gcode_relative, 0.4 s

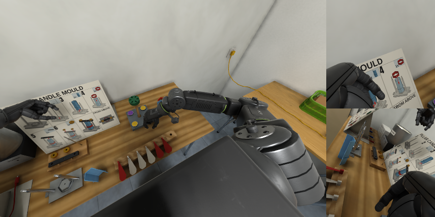R 364 -91 168, -10 19 -98, 42 90 13, 8, tips 13 25 104, 13 54 105, 5 37 63, -9 34 56, -17 33 50. L 536 242 293, -6 -57 -82, -98 21 -7, 16, tips 13 -19 105, 13 -60 106, 5 -36 62, -9 -33 56, -18 -33 50. Base. Head -27 54. Camera 118 -34 655, 53 -27 -81, -46 -89 0

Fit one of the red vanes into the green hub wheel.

T1 G91 G1 X-23.5 Y2.5 Z-37.3 A-6.2 B-5.1 C15.3 S8.3
T2 G91 G1 X0.0 Y0.0 Z0.0 A0.0 B0.0 C0.0 S16.1
